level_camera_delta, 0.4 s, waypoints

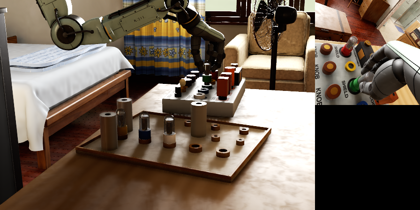R 156 313 1499, 2 100 1, 87 -2 49, 17, tips 20 38 148, 31 74 150, 7 75 149, -13 51 68. Camera 433, -1 28 96, 100 2 0

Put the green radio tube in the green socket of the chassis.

R500506500500500500486t503528489i497485495m500487495r500500500
